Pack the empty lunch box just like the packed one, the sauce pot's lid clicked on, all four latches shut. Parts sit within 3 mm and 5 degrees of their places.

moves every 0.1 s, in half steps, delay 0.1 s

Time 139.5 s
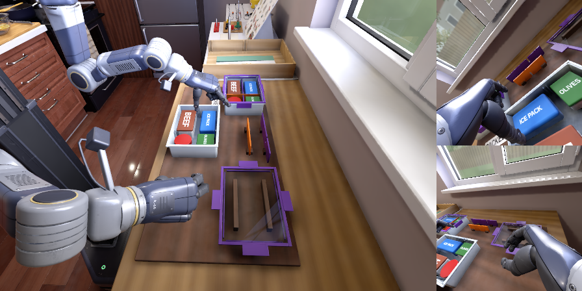C545 R482593319501570571600500498020t515529625i523564625m506564625r490540566l478539560e388582313 L492605406516598513401516504066t515509624i515398625m506457574r490460566l478461560e385582421

L474492506502496532500i500503500
L472492505500494532500i500499499
L472494505500494532500
L476496505500496528500
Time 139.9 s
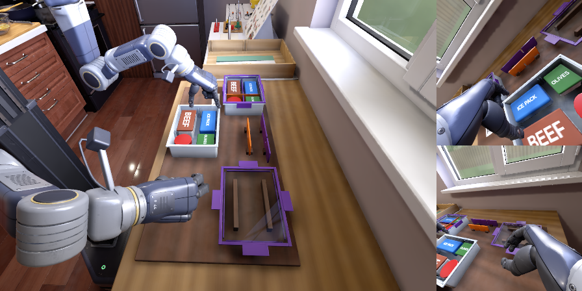C545 R482593319501570571600500498020t515529625i523564625m506564625r490540566l478539560e388582313 L486604407493599514400493501056t515503625i515407627m506457574r490460566l478461560e394582424

L483502505502498521500i500496498
L488516503501498513500i500495498
L496524501t500496500i500496499r500500499
L498516501t499500500i500494498r500501500
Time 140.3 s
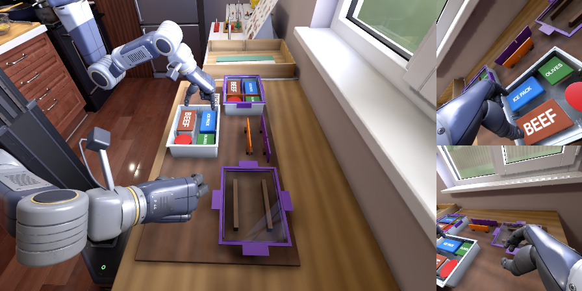C545 R482593319501570571600500498020t515529625i523564625m506564625r490540566l478539560e388582313 L482606408480597514402480499056t515503625i515407627m506457574r490460566l478461560e400582425

L498504501500500500500i500496498r500501500
Lt500502500r500500501
Lr500499500
hold
Li500496498
